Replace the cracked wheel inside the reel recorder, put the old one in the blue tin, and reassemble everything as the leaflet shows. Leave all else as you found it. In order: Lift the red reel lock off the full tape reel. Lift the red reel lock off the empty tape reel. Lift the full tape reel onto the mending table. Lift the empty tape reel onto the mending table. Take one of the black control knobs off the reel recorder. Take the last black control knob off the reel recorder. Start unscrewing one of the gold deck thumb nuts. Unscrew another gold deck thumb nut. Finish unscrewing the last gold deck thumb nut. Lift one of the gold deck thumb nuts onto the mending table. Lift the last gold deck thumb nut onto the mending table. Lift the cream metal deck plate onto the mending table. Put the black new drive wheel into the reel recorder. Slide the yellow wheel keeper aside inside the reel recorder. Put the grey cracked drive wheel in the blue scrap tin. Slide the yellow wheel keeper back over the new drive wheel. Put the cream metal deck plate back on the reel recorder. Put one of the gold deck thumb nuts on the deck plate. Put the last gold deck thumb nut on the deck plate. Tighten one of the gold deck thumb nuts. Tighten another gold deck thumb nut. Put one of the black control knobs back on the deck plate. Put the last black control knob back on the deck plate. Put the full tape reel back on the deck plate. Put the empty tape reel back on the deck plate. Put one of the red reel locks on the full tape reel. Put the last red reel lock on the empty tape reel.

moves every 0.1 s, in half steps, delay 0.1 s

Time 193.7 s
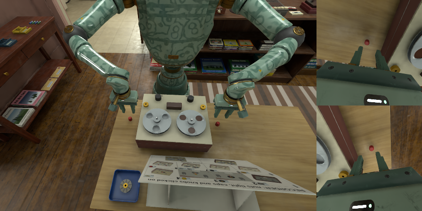C553 R460653351500600500400500507038e410581401 L572654343500600500400500507038e626582388

R493544503 L506544503
R498518502 L500518502
hold
hold
hold
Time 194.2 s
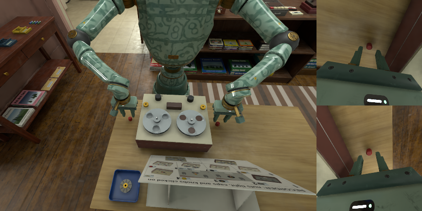C553 R460659351500600500400500507038e411584402 L573660343500600500400500507038e626585389

R502510500 L500514500
R502524500 L500528500
R500534500 L500534500
R500536500 L500534500
R500526502 L500524502
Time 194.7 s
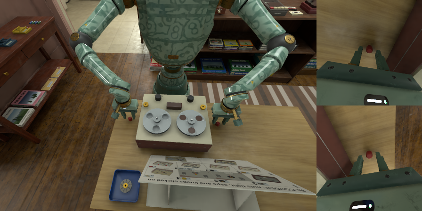C553 R460665351500600500400500507038e413588402 L573667343500600500400500507038e624588389

R500516502 L500514502
hold
L500500500
R500498500500500500470 L500498500500500500469
hold
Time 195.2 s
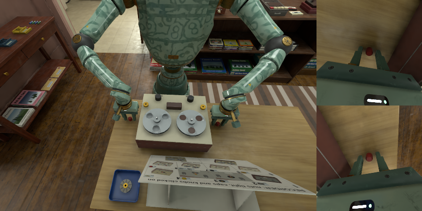C553 R460668351500600500400500507023e413589402 L573669343500600500400500507036e623589390

hold
hold
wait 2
R500476500 L500476500
R502450500 L500448500
R506420499 L494420499
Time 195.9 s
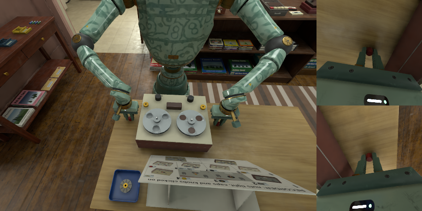C553 R460664351500600500400500507019e412586402 L573665343500600500400500507019e625587389

R515402496 L484402497
R526398488 L473398493
R540402480 L459402489
R557412473 L440412484
R570426467 L425426477
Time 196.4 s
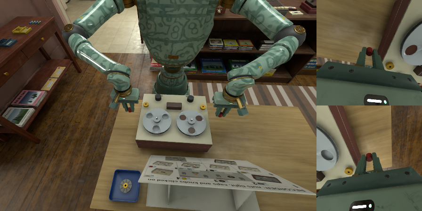C553 R467638348500600500400500507019e414573394 L565639341500600500400500507019e622575382

R582444459 L411444473
R589460454 L404460470
R593476455 L402476469
R588490458 L407490472
R561510472 L434512481
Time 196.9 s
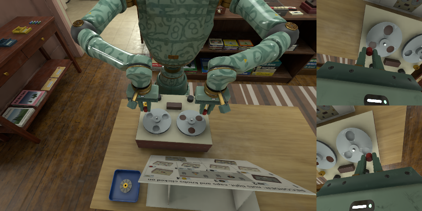C553 R490627336500600501400500507019e437568382 L540628333500600501400500507019e599570371

R533526485 L465528490
R513528494 L486530498
R502522498 L496522499
R500518502 L500516500
R500514500 L502512500
